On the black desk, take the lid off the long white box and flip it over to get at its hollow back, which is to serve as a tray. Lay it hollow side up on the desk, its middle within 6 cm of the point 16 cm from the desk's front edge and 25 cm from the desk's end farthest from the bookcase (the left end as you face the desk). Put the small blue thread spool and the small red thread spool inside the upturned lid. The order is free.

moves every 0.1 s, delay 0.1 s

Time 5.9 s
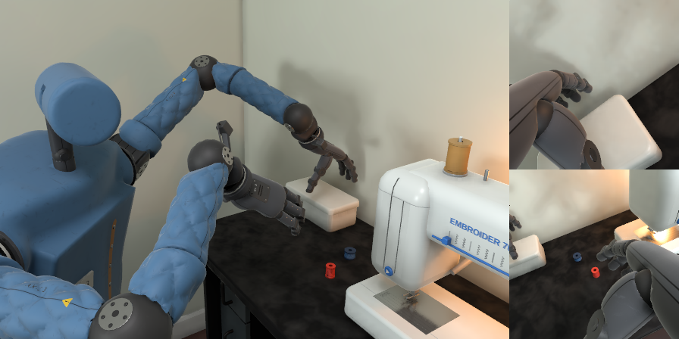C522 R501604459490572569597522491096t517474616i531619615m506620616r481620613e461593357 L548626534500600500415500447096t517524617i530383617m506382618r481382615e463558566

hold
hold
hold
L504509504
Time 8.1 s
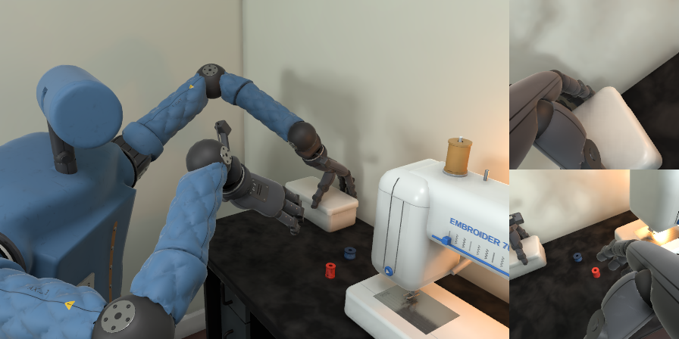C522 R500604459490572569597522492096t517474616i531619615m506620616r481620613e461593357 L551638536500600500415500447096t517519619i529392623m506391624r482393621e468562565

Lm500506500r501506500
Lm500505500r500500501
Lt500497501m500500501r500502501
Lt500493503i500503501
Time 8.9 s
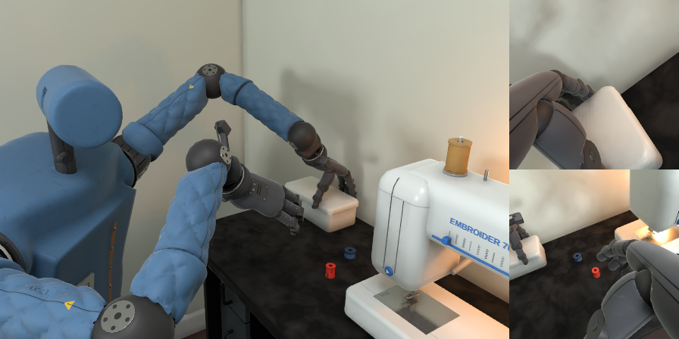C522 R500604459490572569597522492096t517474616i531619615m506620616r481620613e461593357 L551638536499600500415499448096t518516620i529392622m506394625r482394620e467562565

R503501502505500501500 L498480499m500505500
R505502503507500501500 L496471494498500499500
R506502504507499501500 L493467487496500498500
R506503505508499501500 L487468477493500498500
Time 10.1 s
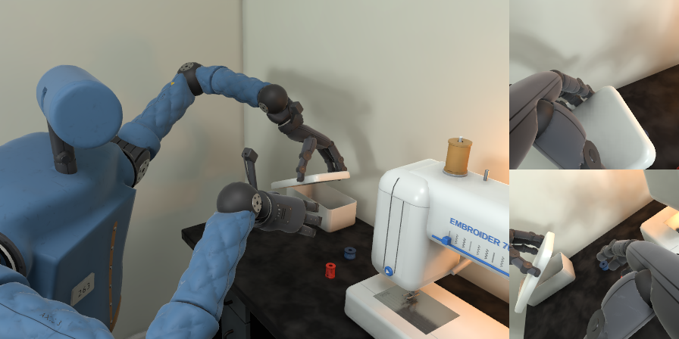C522 R511609467486541590596527503096t517474616i531619615m506620616r481620613e461614359 L538609511512585449413485454096t517516620i529393623m506395624r482395621e452566579

R508504506510499501500 L491489489482501496500
R508504506510500502500 L491489488482501496500
R508504506510500502500 L492489488482501495500
R508504507510500501500 L492490488482501495500
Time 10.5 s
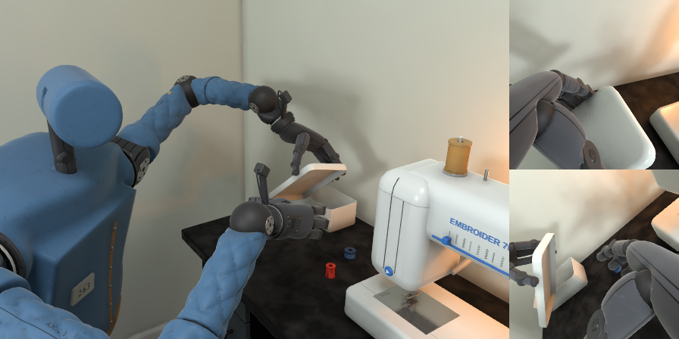C522 R515610470484526595596528509096t517474616i531619615m506620616r481620613e460621361 L535604505516567427411478460096t517516620i529393623m506395624r482395621e448576585

R508504507510500501500 L491490488482501495500
R507503507509499501500 L492490488482501495500
R507503506508499501500 L492490487482501495500
R507503505508500501500 L491490487482501495500
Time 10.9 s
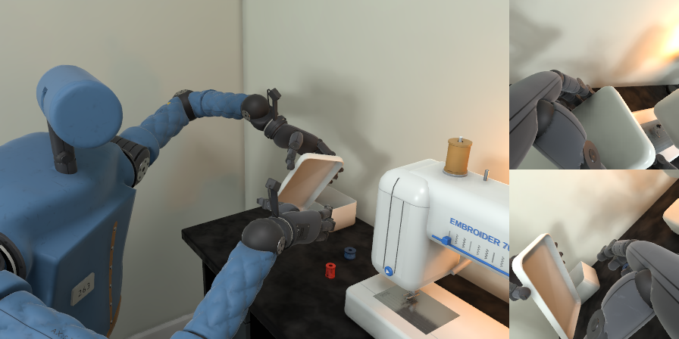C522 R519612474482513598595527514096t517474616i531619615m506620616r481620613e459627365 L532600500519543412409474468096t517516620i529393623m506395624r482395621e446587589

R506503505508500501500 L492490487482501495500
R505503504507500501500 L493491487482501495500t499496501
R505502504507500501500 L492492488482501495500
R504502504506500501500 L492492489484501496500
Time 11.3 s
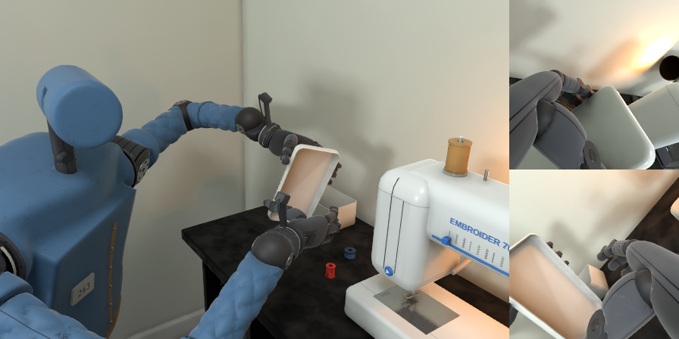C522 R522614476482502598595527517096t517474616i531619615m506620616r481620613e459632369 L529595494519516403406473477096t517517620i529393623m506395625r482395621e444595591

R503501503505500500500 L494493490487501497500
R502500501503500500500 L495495493493501498500
L497497498
hold
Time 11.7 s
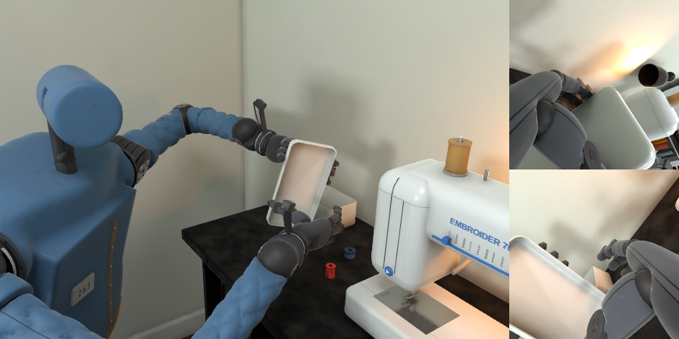C522 R524614477482497598595526519096t517474616i531619615m506620616r481620613e458635371 L527593491518503402405473482096t517517620i529394623m506395625r482395621e444596591

R498499500
R498499501
R495498509
R492498517501499500500
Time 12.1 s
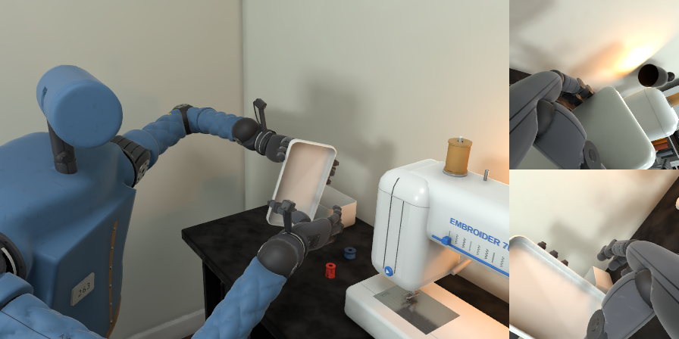C522 R523614478482497598595527518096t517474616i531619615m506620616r481620613e459634372 L527593491518503402405473481096t517517620i529394623m506395625r482395621e444596591

R492497519
R494498517
R495497515
R495497513
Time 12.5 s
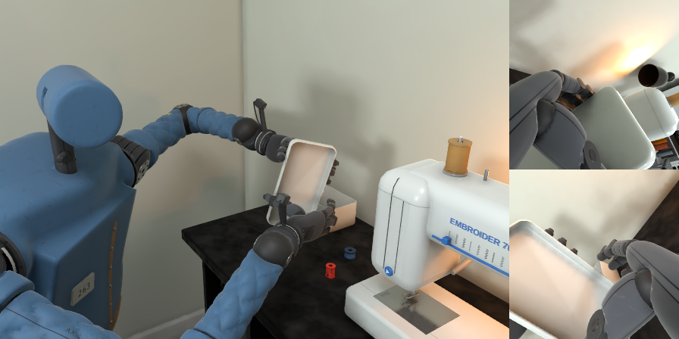C522 R521614487481496598594526520096t517474616i531619615m506620616r481620613e460634377 L527593491518503402405473481096t517517620i529394623m506395625r482395621e444596591

R496498507
Lt500495501
hold
hold
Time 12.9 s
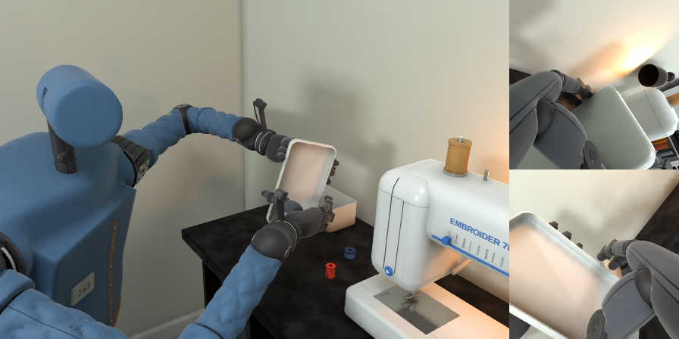C522 R521614488481496598594526520096t517474616i531619615m506620616r481620613e460634379 L527593491518503402405473481096t517517619i529394623m506395625r482395621e444596591

hold
hold
R498498499
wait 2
R498498500t500503501i500499501m500497502r500498502
Rt500506502i500497503m500495504r500495503
Rm500495503r501495504
Rt500505502i499495503m500495503r501495503
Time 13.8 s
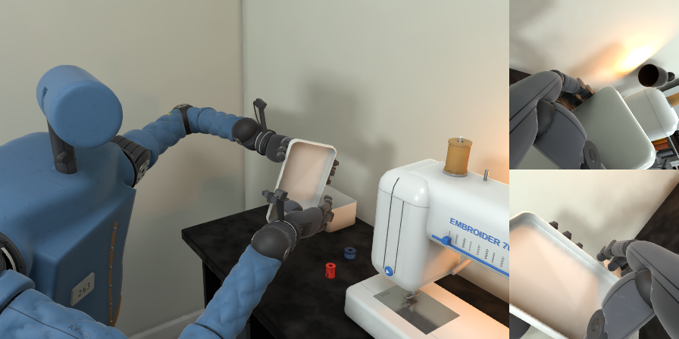C522 R521614489481496598594527520096t517478617i530618616m506617619r481617615e460634379 L527593491518503402405473481096t517517619i529394623m506395625r482395621e444596591

Rt500504502i499494504m500495503r501495503
Ri499495503m500495503r501494503
Rt500501501i499495503m500495503
Rt500503501i499494503m500495502r500496503
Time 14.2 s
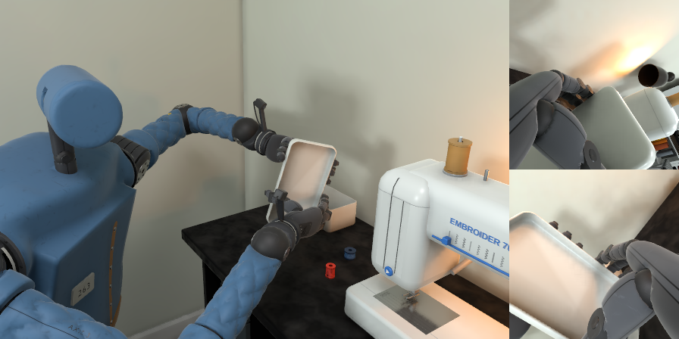C522 R521614489481496598594527520096t517482619i530612620m506611623r482610619e461634379 L527593491518503402405473481096t517517619i529394623m506395625r482395621e444596591

R498498499t500503502i500499500m500495501r500496502
Rm500495501r500495501
Rt500501500i500497501m500500501r500495500
Rt500506501i500495502m500499500r500499500
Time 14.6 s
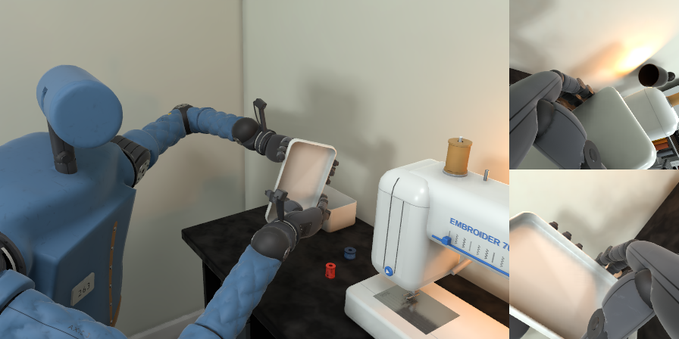C522 R521614488481496598594527520096t517483620i530610621m506607624r482606621e460634379 L527593491518503402406473481096t518517619i529394623m506395625r482396621e444596591

Rt500510502i500493503m500498500r500498501
Rm500497500r500497501
Rt499507502
Ri499492503m500496501
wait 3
L499498500500500499500t499497501i500502501m500502501r500502501
Lt500501500i500501500m500501500r500501500
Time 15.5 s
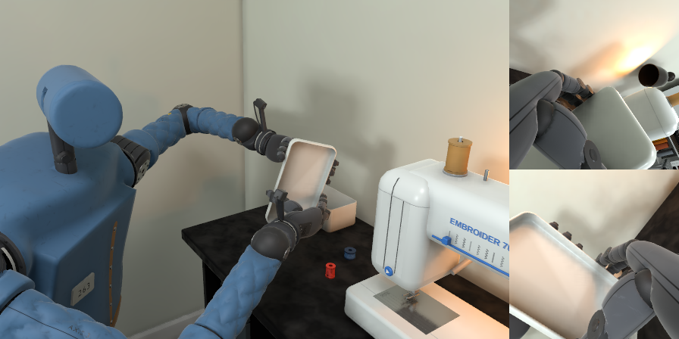C522 R521614488481496598594526520096t517486621i529610622m506608624r482607621e460634379 L527593491518503402405473481096t518517619i529394623m506395625r482396621e444596591

Lt500501499i500499499m500499500r500499500
Lt500501499i500498499m500498500r500498500
Lt500501499i500497499m500497500r500497500
Lt500502499i500497499m500497499r500497499
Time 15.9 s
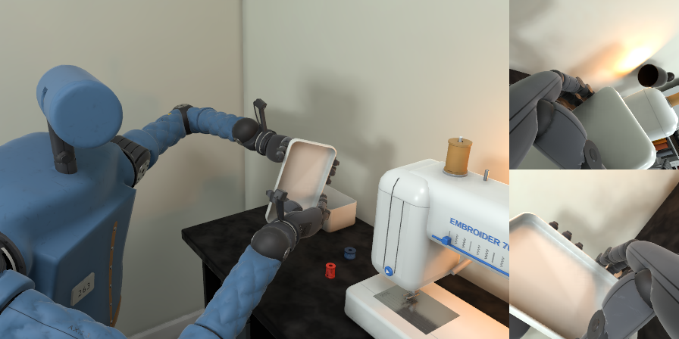C522 R521614488481496598594527520096t517486621i529610622m506608624r482607620e460634379 L527593491518503402405474481096t518520618i529392622m506394625r482394621e444596591

L498498501t499508497i501492495m500490493r499489494
R498498499499500500500 L497498505m500490493r499490494
R498498498496498497500 L495498517t499503499i501494496m500491495r499492495
R498498498493497494500 L494499528501500500500t500499500m500496498
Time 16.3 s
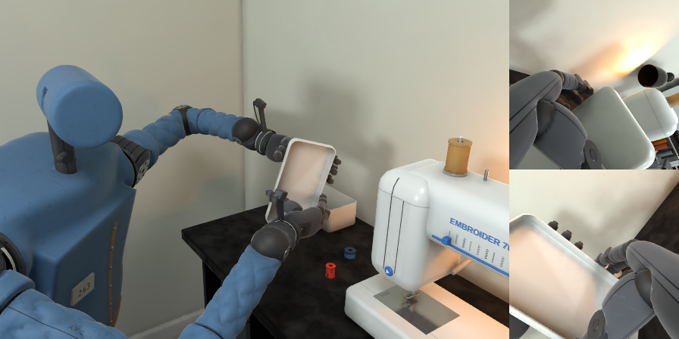C522 R520614488480498598594527520096t517486621i529610622m506608624r482607620e461633378 L527593493519503402405474481096t517527615i530384617m506384619r481384616e441602592

R497499497489496493500 L497504530507502499500r500498499
R496499496487495492500 L502510526513505498500
R497499495486494490500t499506501r500495501 L507513519516506498500
R496500496485493490500 L509514513518506498500
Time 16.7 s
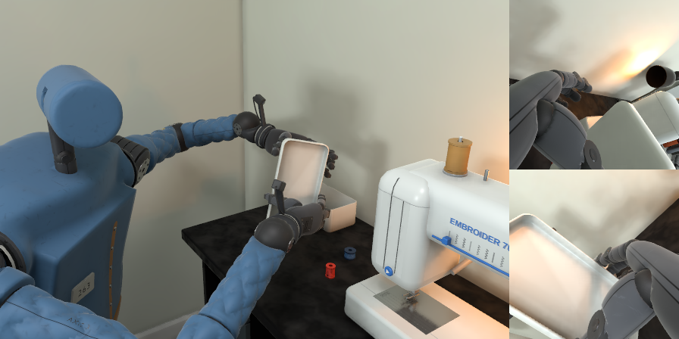C522 R520615487474517595596520522096t517486621i529610622m506608624r482607620e464626377 L527597506514515402404478482096t517524616i530382616m506381618r481381614e438611592

R496499496485494490500 L509514509518507497500
R496499497485494490500 L509513508518507497500
R496499497485494490500 L508512507518506497500
R495499497485494490500 L506511506518506497500
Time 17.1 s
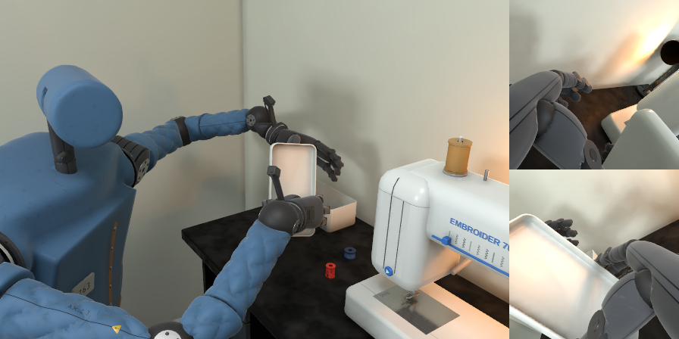C522 R518616486470543585595512528096t517486621i529610622m506608624r482607620e466616377 L532605510506541409402486487096t517524616i530382616m506381617r481381614e441602592

R495499497485494490500 L505509505518506498500
R495500497485493490500 L504508503519506498500
R496500497485494491500 L503507501519506497500
R496499497485494490500 L502507501518506497500
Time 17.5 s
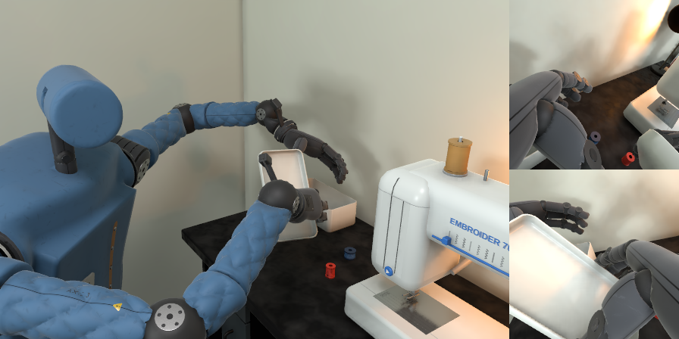C522 R517618484470565569593505535096t517486621i529610622m506608624r482607620e468607379 L535610513500564423400493494096t517524616i530382616m506381617r481381614e445592590

R495500498485494490500 L502507501518506497500e511479493
R494500498486494490500 L502507501518506498500
R495502498486494490500 L502507500518506498500
R495505500485493490500e501480512 L502506499518506497500
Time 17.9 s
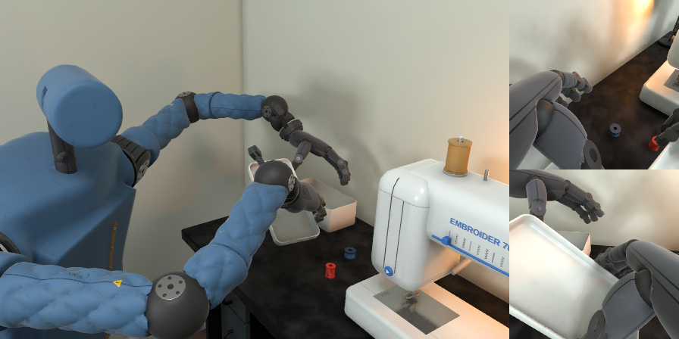C522 R515619483475583550590501543096t517486621i529610622m506608624r482607620e468599382 L536615514497583444400498502096t517524616i530382616m506381617r481381614e449583587

R496510504485493490500t499505501i500493502r500494502e500474514 L502506500518506497500
R497514506485494490500e499473517 L501507501517506498500
R497520508485494490500e499482521 L501508500517506498500
R498524510486494490500 L502508500518506497500
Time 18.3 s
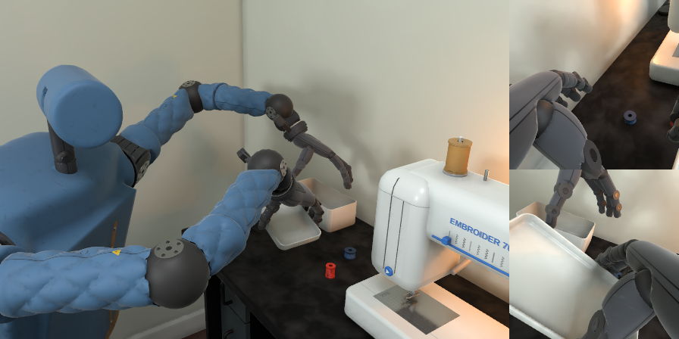C522 R515626484485595526586500552096t517486621i529609622m506608624r482606621e468588389 L537619516496595468401500512096t517524616i530382616m506381617r481381614e453574582

R499525512487495491500 L502507500517505497500
R499523512488495492500 L501506500515505498500
R498521510489496493500e499508524 L500505499513505498500
R498518508491497494500 L500504499511504498500
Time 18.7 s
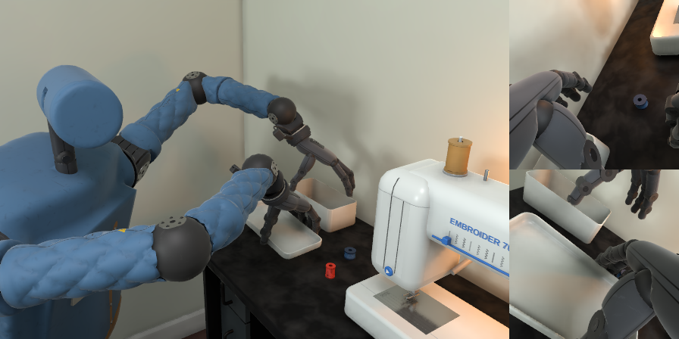C522 R515637489495600506581501559096t517486621i529609622m506608624r482606621e468589399 L539623517499600492402500520096t517524616i530382616m506381617r481381614e457568577

R498510505495498496500 L499502499506502499500
R499502501
hold
hold
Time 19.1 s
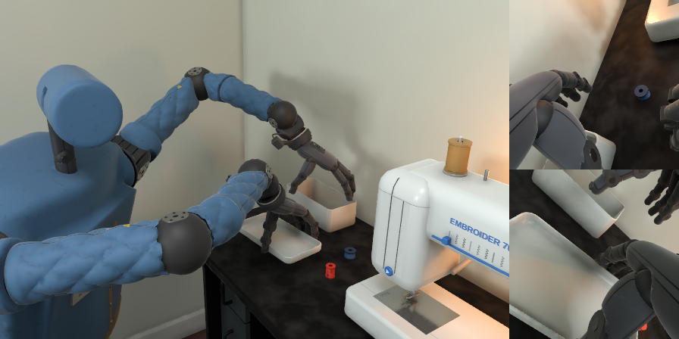C522 R516642490500600499580501561096t517486621i529609622m506608624r482606621e468590402 L539624517500600500403500523096t517524616i530382616m506381617r481381614e458566576

hold
R499506499 Lt500497501i500502502m500502502r500503502
R500512498 Lt500492504i499508505m500508505r501509505
R500514498501499500500 Lt500488506i499513507m500512507r501513507
R499511499e502516499 Li499513506m500513505r501512505
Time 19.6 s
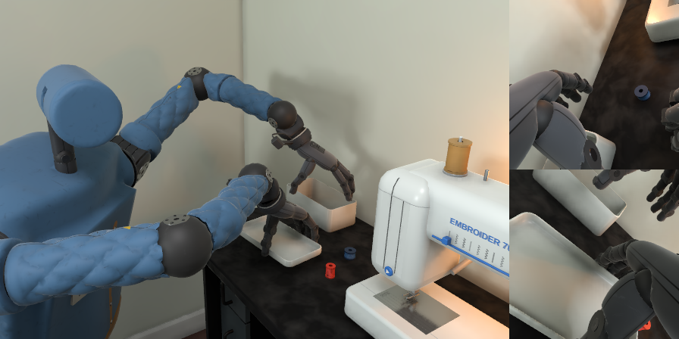C522 R516645490500600499579501561096t517486621i529609622m506608624r482606621e468592402 L539624517500600500403500523096t517520619i530387620m506386621r481387618e458566576

R498510499e501517499 Lt500497501i499512503m500512502r501511502
R499509499e501515501 Lt500496501i499509501m500511500r501511500
R499507499e500511501 Lt499492502i499509501m500512500r501512500
R499506499 Lt499491502i499511500m500513500r501512500
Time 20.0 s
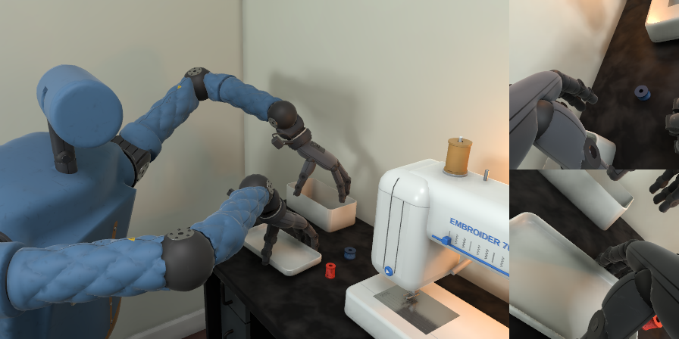C522 R516651490500600500579501561096t517486621i529609622m506608624r482606621e469598402 L539624517500600500403500523092t517511622i528403624m506402624r483403621e458566576

R498502500 Li499513500m500512500r501512500
Lt500492500i499511500m500512500r501512500
Lt500489500i499512500m500511500r501511500
R499500499t499504501i500495502r500495501 Lt500489500i500505500m500505500r500505500
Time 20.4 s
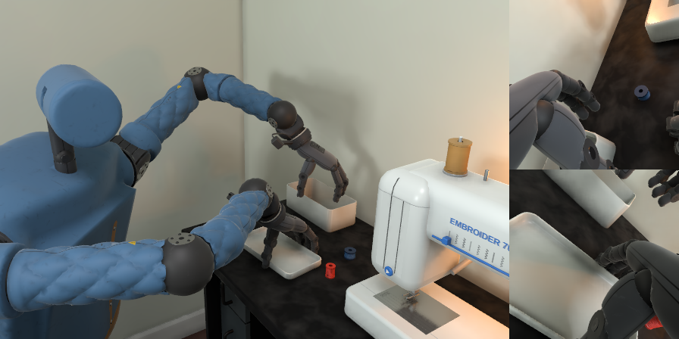C522 R516652490500600500579500561096t517485621i529609622m506607624r482606621e469599401 L539624517500600500403500523066t517500624i527417625m506418624r484418621e458566576

Lt500489500i500505500m500504500r500504500
Lt500489500
Lt500499500m500501500
Lt500496500i500504500m500503500
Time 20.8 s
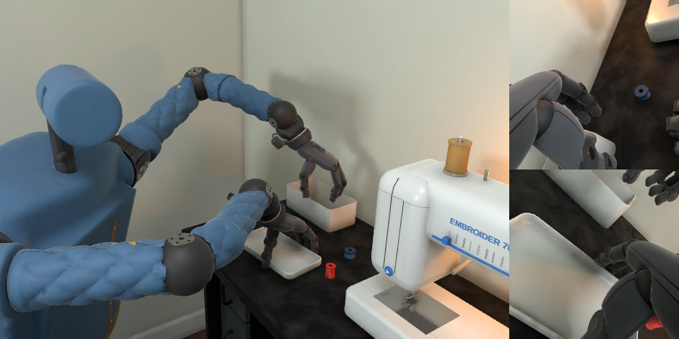C522 R516652490500600500579500561096t517485620i529609622m506607624r482606621e469599401 L539624517500600500403500523046t517487624i526424625m506423624r485424621e458566576

Ri500495502m500497501r500496501 Li500501500m500501500
Rt500502501i500498501m500499501r500498501 Lt500495500i500499500
R498500499499501501500t500499500i500500499m500501500r500501500 Lm500499500
Rt500499499i500501499m500501499r500501500
R499500499t500499499i500502499m500502499r500502499
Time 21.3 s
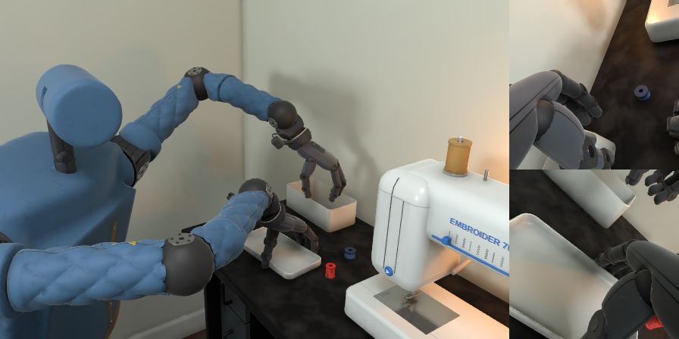C522 R516652490500600500580500561096t517483620i529609621m506608624r482607621e469599402 L539624517500600500403500523042t517483624i526424625m506424624r485424621e458566576

Rt500498499i500503499m500503499r500502499 L499500496501503500500
R499500499500500500500t500497498i500504498m500505498r500504498 L499501490501508500500
R499498499t500492497i501507495m500511493r499508495 L500503484500513500500
R499495499m500512492r499508495 L500504482500515500500
